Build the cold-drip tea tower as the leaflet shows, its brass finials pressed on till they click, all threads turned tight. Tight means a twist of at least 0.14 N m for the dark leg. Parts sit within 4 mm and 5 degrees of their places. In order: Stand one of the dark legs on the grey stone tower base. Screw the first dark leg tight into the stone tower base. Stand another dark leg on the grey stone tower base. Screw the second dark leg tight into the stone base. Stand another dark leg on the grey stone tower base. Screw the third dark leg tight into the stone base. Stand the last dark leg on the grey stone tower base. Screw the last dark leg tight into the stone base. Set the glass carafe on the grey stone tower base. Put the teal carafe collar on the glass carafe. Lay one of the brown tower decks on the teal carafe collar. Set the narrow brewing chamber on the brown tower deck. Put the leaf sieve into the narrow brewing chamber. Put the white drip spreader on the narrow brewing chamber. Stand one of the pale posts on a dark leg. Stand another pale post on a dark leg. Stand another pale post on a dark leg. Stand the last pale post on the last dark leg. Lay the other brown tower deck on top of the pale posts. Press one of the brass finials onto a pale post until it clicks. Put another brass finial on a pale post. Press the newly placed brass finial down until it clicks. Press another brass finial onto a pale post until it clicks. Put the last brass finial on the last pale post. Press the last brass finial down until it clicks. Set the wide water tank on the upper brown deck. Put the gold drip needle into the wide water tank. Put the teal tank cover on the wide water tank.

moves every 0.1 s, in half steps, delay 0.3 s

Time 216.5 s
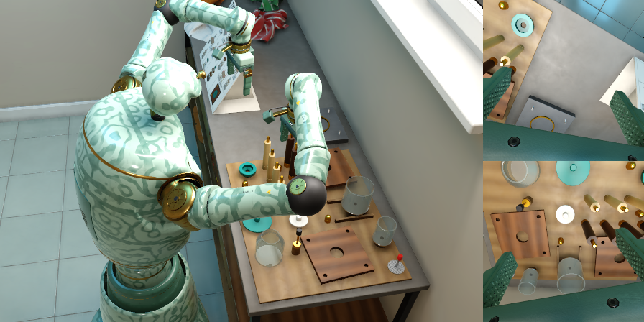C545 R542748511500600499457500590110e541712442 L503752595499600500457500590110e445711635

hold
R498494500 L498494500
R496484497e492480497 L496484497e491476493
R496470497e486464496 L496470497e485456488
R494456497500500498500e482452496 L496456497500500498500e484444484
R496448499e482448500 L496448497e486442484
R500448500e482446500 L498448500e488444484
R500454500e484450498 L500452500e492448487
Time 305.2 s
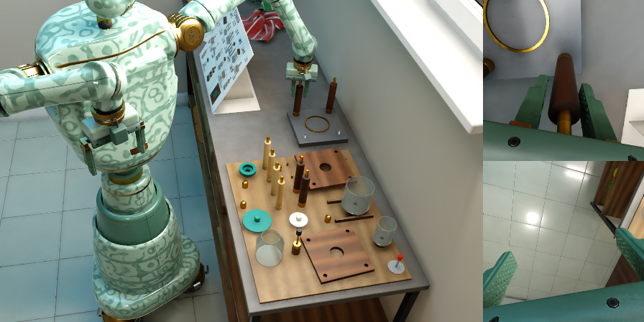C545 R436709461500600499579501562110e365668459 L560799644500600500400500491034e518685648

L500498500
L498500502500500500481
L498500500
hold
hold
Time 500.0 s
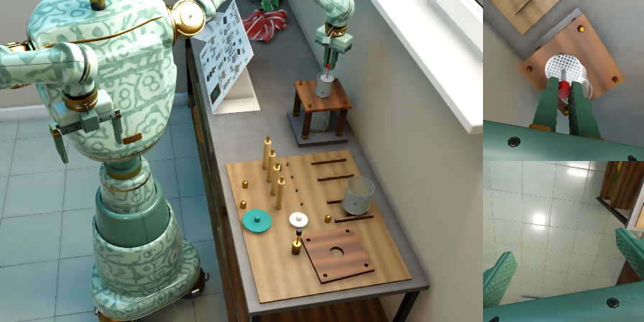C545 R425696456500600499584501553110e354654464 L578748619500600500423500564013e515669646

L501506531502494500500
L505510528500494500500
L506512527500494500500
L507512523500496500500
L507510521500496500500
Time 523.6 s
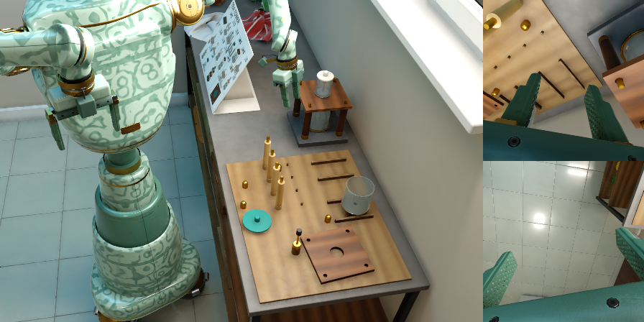C545 R425687456500600499584501553110e354644465 L547770595519597484566500576050e517661645

L475518471495536495500
L475518471495536497500
L475516471495538497500
L475518471495538497500
L475518471493538497500
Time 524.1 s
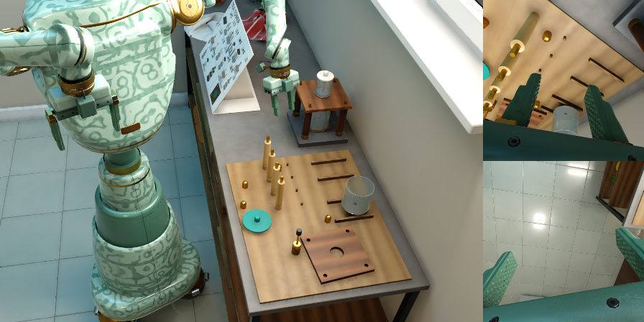C545 R425687456500600499584501553110e354644465 L541775587515595474587500549050e520665644

L475518471494538499500e511522495
L475518471496536499500e513522493
L475518471496536499500
L476516475494536499500
L476514477494532499500
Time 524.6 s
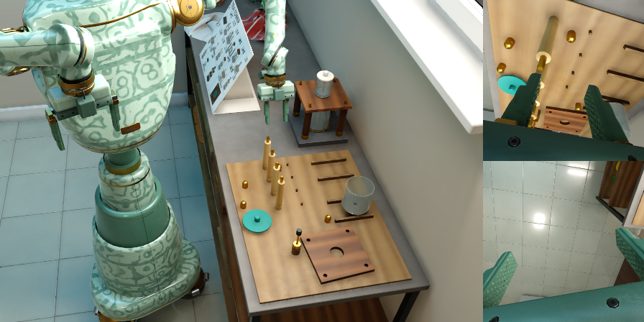C545 R425687456500600499584501553110e354644465 L534780579506594465599500517050e523671641

L482510484496524499500
L489506488498516500500
L495502495
L498500499500502500500
hold
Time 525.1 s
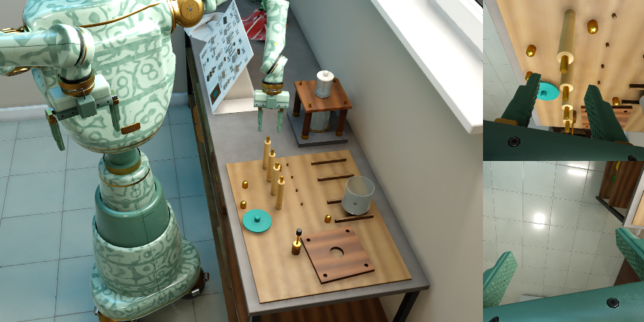C545 R425687456500600499584501553110e354644465 L529783574497592461600500492050e526674638

hold
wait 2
Le494510510
Le490518517
Le490520517
Le491516514
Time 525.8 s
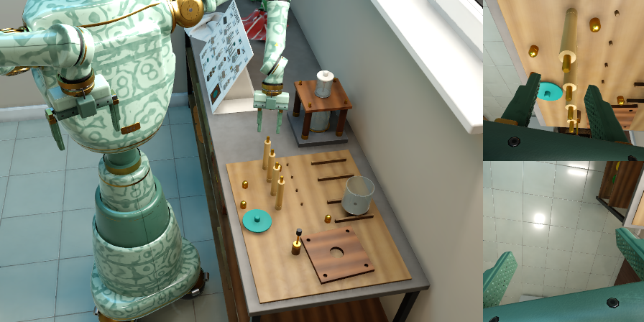C545 R425687456500600499584501553110e354644465 L529783574497592461600500491050e526675639

Le491514514
Le491512514
Le489518515
hold
Le491516512
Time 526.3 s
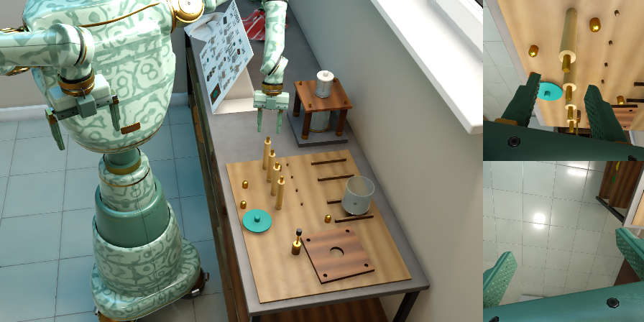C545 R425687456500600499584501553110e354644465 L529783574497592461600500491050e523679643

Le489516515
hold
hold
hold
L500502500
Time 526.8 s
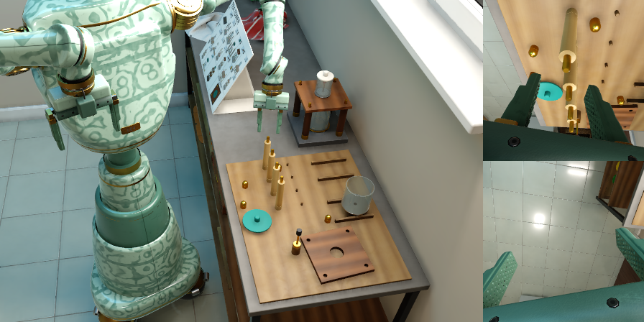C545 R425687456500600499584501553110e354644465 L529783574497592461600500491050e521682646

L500510500
L500520500
L500538500500502500500
L500554500
L500562500
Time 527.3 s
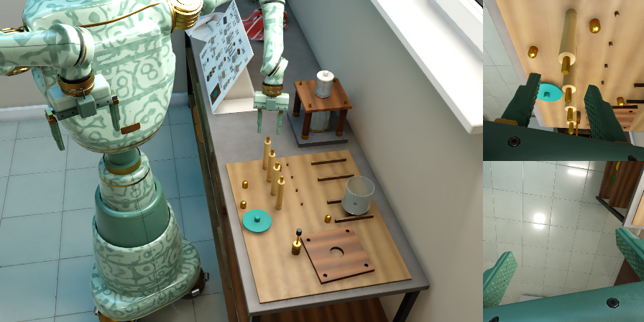C545 R425687456500600499584501553110e354644465 L529786574497592461600500491050e522683645

L498562500
L498554500
L500542502
L500530502
L498522500
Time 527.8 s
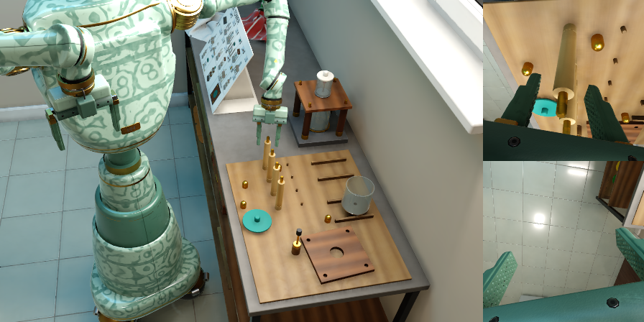C545 R425687456500600499584501553110e354644465 L529801574496592461600500490050e528690636

L500512500500500500500
hold
hold
L498498500500500500460
hold
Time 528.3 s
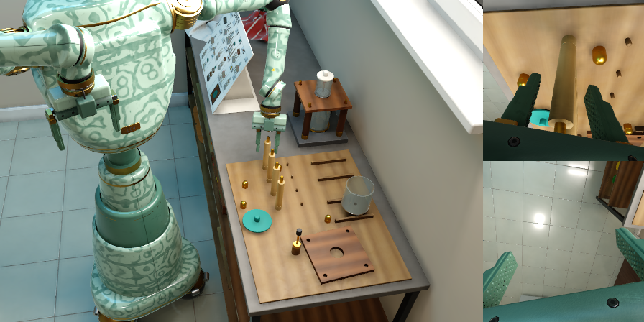C545 R425687456500600499584501553110e354644465 L529806574496592461600500490050e530693633

hold
hold
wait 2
L500486502
L503468503500498500500
L509442510500494500500
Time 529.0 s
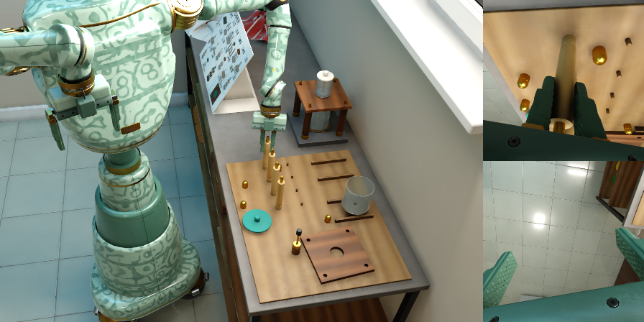C545 R425687456500600499584501553110e354644465 L529806574496592461600500490021e530693633

L517420521500488500500e463458562
L530412540500480500500e446448575
L543412553498472500500e437448572
L552416562498468500500
L555416567500466500500
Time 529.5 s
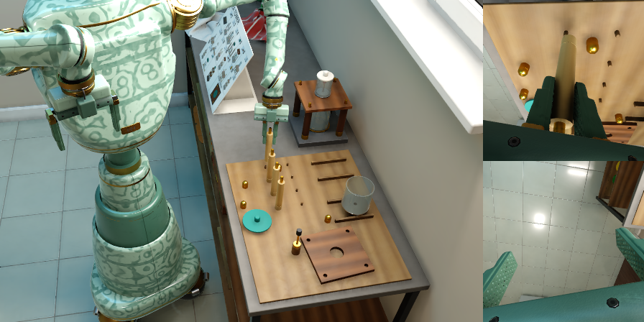C545 R425687456500600499584501553110e354644465 L531793577499592462600500497021e522684645

L555416567500464500500
L555418569500464500500e437462539
L555418569500464500500e438470535
L557418569500464500500
L557416569500466500500
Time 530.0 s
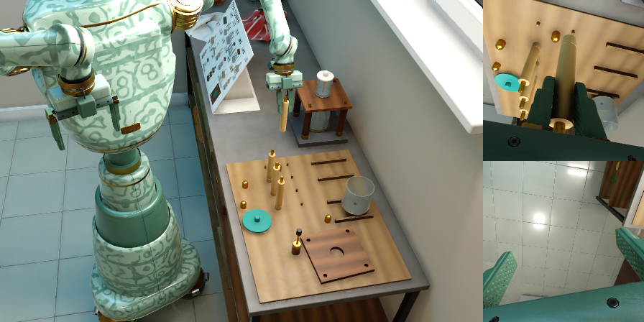C545 R425687456500600499584501553110e354644465 L545771593510592462597500526021e506671659

L555418567500466500500
L555418567500464500500
L555420569500464500500
L556424573500464500500
L559434574500462500500
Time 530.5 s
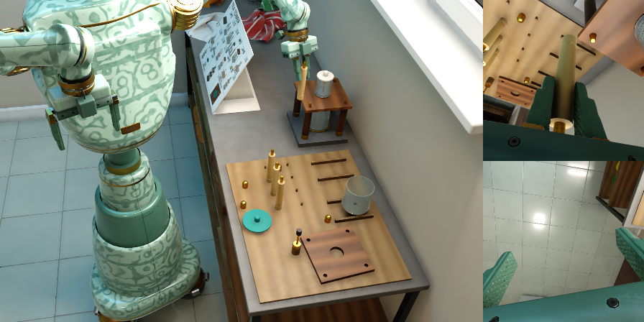C545 R425687456500600499584501553110e354644465 L559749611521592467584500554021e494663663

L561454576500462500500
L561476576500462498500
L561504576500460498500
L561528576502462500500
L556552563502470500500
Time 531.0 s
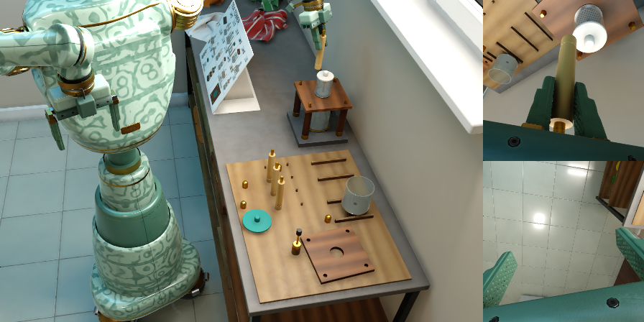C545 R425687456500600499584501553110e354644465 L575733630530592476561501579021e493659662

L550566548501478498500
L538564530501486498500
L529556520502492500500
L524552515502494500500
L523550511
